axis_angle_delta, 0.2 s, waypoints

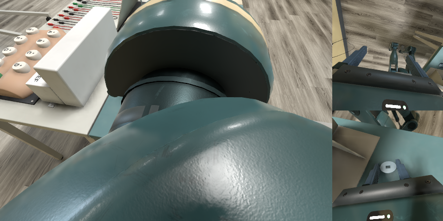R 161 -380 17, -35 58 -73, 85 52 0, 45. L 361 299 380, 0 0 -100, 0 -100 0, 110. Base. Head -78 56. Camera 44 -70 501, 11 -55 -83, -98 -20 0

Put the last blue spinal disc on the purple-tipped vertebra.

right position: 0.0 0.0 0.2; rotation: -0.97 0.12 0.19 0.1; gripper: 3.2
base: 0.0 0.0 0.0
head: 0.1 0.0
